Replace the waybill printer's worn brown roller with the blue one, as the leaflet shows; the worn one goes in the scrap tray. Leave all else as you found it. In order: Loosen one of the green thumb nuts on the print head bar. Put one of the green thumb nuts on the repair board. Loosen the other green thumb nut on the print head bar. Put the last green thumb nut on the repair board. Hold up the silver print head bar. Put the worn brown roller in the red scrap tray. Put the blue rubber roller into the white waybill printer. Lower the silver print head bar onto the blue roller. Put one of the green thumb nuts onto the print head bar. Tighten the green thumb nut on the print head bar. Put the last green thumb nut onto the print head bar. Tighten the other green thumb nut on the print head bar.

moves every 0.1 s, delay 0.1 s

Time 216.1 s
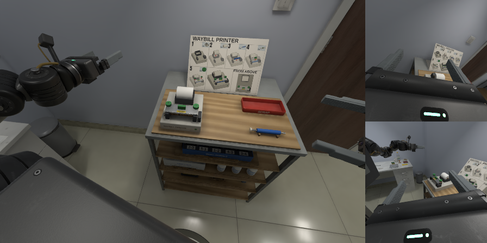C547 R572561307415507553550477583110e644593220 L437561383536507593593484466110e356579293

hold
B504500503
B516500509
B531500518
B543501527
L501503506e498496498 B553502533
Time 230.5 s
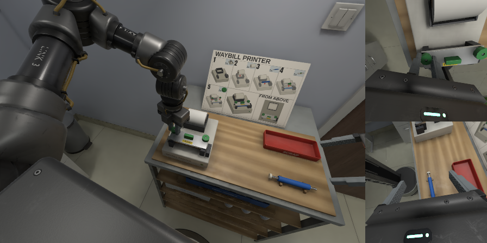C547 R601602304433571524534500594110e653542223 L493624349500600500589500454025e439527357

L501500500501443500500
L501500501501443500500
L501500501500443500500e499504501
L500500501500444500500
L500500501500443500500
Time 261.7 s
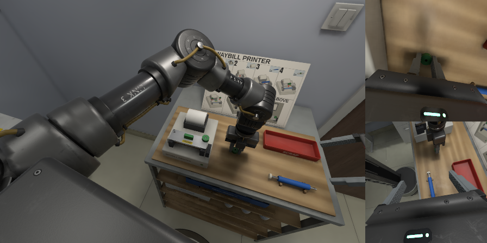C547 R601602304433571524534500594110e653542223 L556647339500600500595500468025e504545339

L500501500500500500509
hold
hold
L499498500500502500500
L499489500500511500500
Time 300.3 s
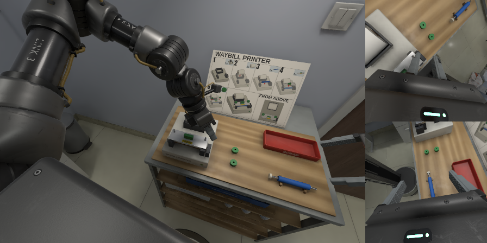C547 R601602304433571524534500594110e653542223 L524611334547587485520473406030e437522356

L464501512510522482500e431531489
L465500512512521481500e432536484
L467500511511518483500
L473501509510514486500
L483501505507509491500
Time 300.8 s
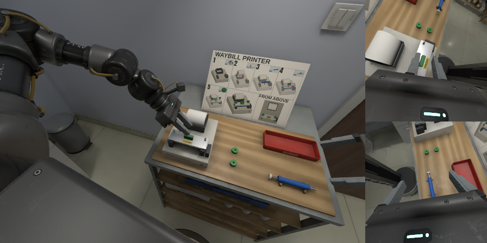C547 R601603304433571524534500594110e653542223 L505611341566571478476492403030e401538350

L494500502503504496500
hold
hold
hold
L504506499
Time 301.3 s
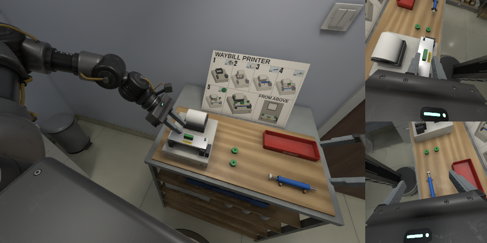C547 R601603304433571524534500594110e653542223 L501612343570567476468500405030e394541346

L508513497
L512518496
L513520496
L512518496
L509515497
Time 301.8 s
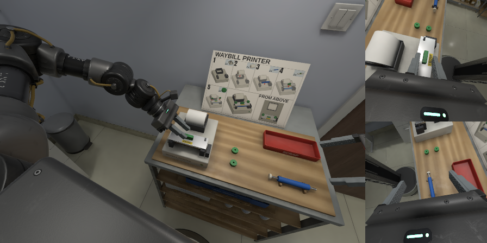C547 R601603304433571524534500594110e653542223 L505619341570567476468500405030e400545350

L505508498
hold
hold
L500500500500501500470
hold
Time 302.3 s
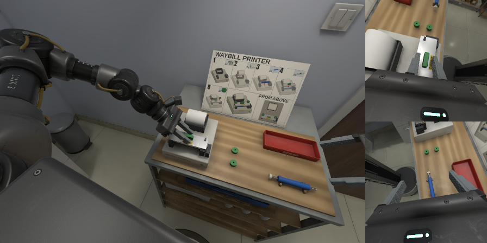C547 R601603304433571524534500594110e653542223 L508623340570567476467500406026e403547352

hold
hold
hold
hold
R491501503500500500460 L500491500
R480503507500500500460 L500483500
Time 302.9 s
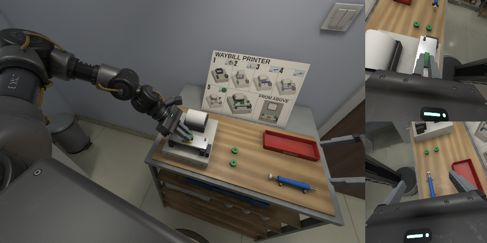C547 R601603304433571524534500594110e653542223 L508623340570567475467500406012e403547352

R467505511500500500460 L500476500
R459506514500500500460 L500473501e496483496
R454506516500500500460 L499470512e496481495
R453507516500500500470 L497471525e494483495
R453507516 L494480539e497489497
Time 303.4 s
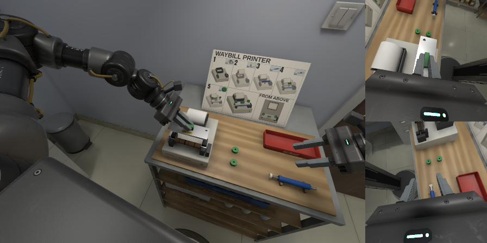C547 R579605312433571524534501594037e649545237 L507607345570567476467500406012e400537349

R452507517 L493491548e503494501
R452507517 L493497551e508498504
R452507517501500500500 L494498549e510497505
R454507516 L495499538
R454507515 L496498526
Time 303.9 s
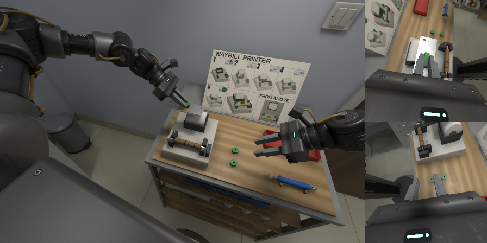C547 R554610321434571524534500594036e640549257 L504604370570567475467500406012e404536351

R453507516500500500500 L498498513
R452507516 L499499505
R453507516e469504537
R453507516
R455507516
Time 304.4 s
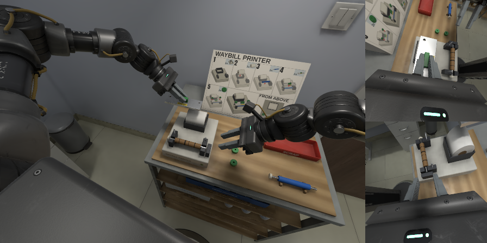C547 R531613329434571523533501594036e628552274 L504604374570567476467500406012e406536351

R457506514
R466504511501500500500
R476503508
R489501504
R497500501500500500500 L501499499
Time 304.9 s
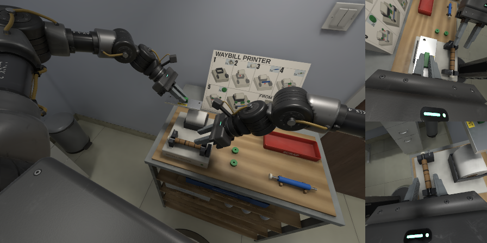C547 R513616336434571523533500594036e611555287 L504604373570567476467500406012e406536351

hold
hold
R495508500
R490516502
R487523503
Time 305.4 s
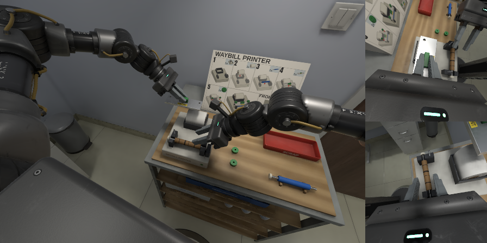C547 R511619336434571523533500594036e610556288 L504604373570567476467500406012e406536352

R487524504
R487523502
R490518502
R494510501
hold
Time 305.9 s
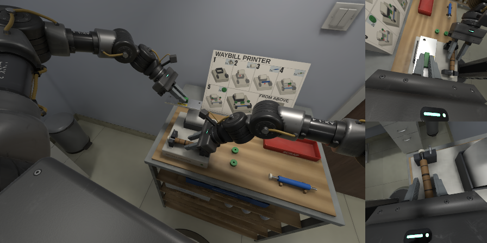C547 R505630338434571523533500594036e603565291 L504604373570567476467500406012e406536351

hold
R501499500500500501464
hold
hold
hold
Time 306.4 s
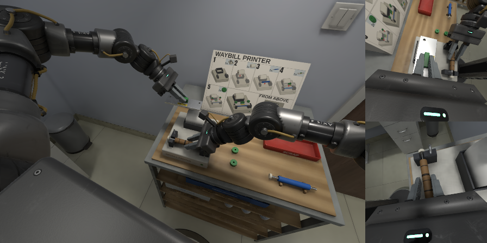C547 R505630338433571523533500594020e604566290 L504604373570567476467500406012e406536351

R500500499
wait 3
R500490499
R500478499
R502465500
R507462500
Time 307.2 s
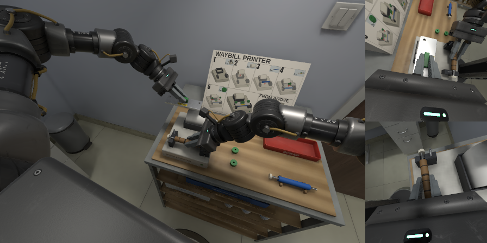C547 R505626338433571523533500594019e604563290 L504604373570567475467500406012e406536351

R525471501
R544486502500499500500e530484482 Le501500500
R555495503
R556498503
R555500503
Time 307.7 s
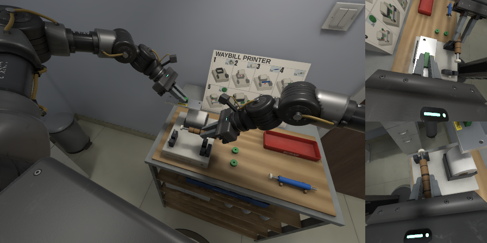C547 R521614338433571523533500595019e616553284 L504604373570567476467500406012e406536351

R555500503
R555500503
R556500503
R555500503
R556499503
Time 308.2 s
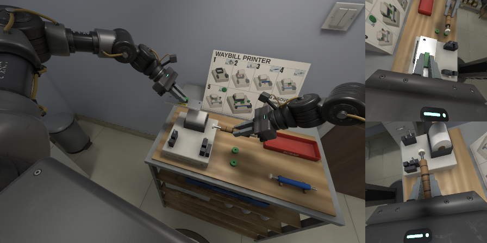C547 R551614340433571523532500595019e630551271 L504604373570567476467500406012e406536351

R555499503
R555500503
R555500503
R555500503
R555500503
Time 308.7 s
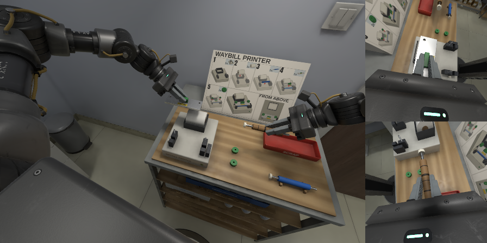C547 R584614341433570523532500595019e637547262 L504604373570567476467500406012e406536351

R555501503
R554506504
R550516503
R538530502
R526540502
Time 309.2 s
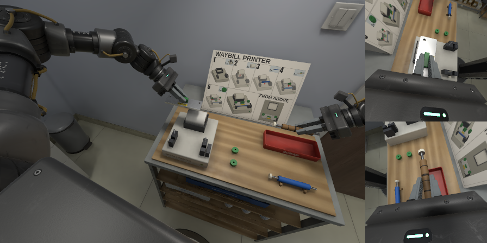C547 R612618343433570523532500595019e635549266 L504604373570567476467500406012e406536351

R513538501
R505529500
R501515500
hold
hold
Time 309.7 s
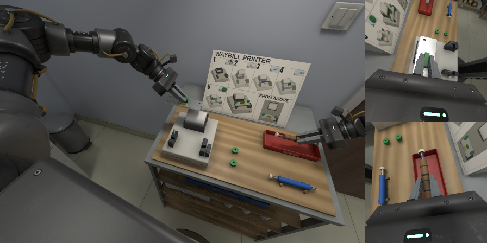C547 R617633343433571523532500595019e631557269 L504604373570567476467500406012e406536351

hold
R500508500
R500517501
R500523502500501500500
R501522502
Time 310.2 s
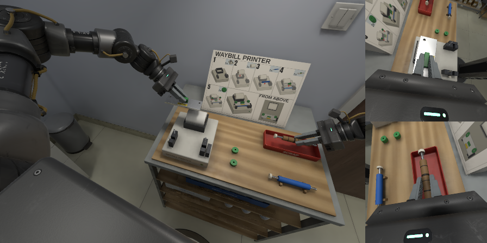C547 R617636343433571523532500595019e630560271 L504604373570567476467500406012e406536352

R500518501
R500512500
R500506499
hold
hold
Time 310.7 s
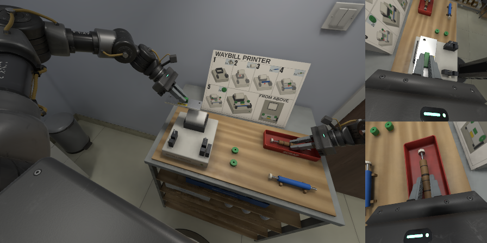C547 R617644344433571523533500594019e627566272 L504604373570567476467500406012e406536351

hold
R500500500500500500517
hold
hold
hold
hold
